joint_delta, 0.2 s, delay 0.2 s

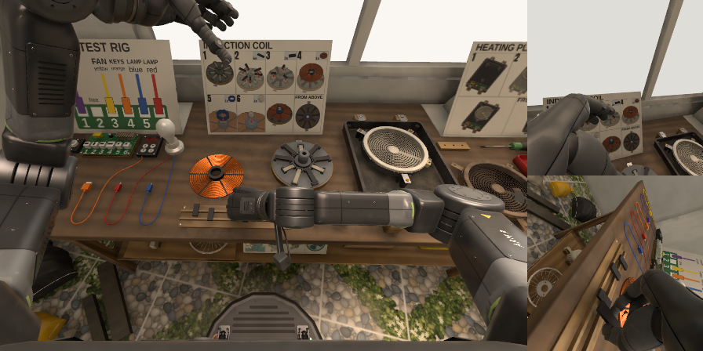R joints 57 28 -86 122 27 -59 1, 360 46 47, 48 -2 -88, 4 100 0, 2, tips 15 35 124, 15 60 126, 6 44 67, -10 40 59, -21 40 53. L joints 68 28 -26 113 61 -86 71, 492 60 421, 9 -73 -68, -99 1 -14, 96, tips 15 12 123, 21 -106 124, 4 -106 125, -13 -107 122, -28 -104 102. Torso joints 303. Base. Head 0 52. Camera 83 1 584, 59 0 -81, 0 -100 0

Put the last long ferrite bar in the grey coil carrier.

R558580549516589501491498t501510497i502489496m500500496r500501497l500501498 L497500500501499501499500 T501 B500500500
